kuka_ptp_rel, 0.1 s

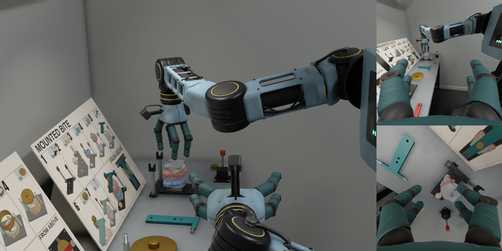R joints 76 6 82 81 -75 -96 -8, 389 -596 144, 1 -1 -100, 22 -98 1, 65, tips 19 -41 131, 19 40 131, -19 40 131, -19 -41 131. L joints 38 23 -22 86 -60 92 -156, 450 41 298, -34 -94 -7, -94 34 0, 112, tips 19 66 131, 19 -66 131, -19 -66 131, -19 66 131. Torso joints 749. Base. Camera 754 843 679, -26 -92 -30, -96 28 -3

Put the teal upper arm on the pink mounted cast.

R: PTP_REL {A1 -0.99, A2 -1.97, A3 -0.67, A4 1.54, A5 0.86, A6 -0.64, A7 -8.12}
R: GRIP(64.2)
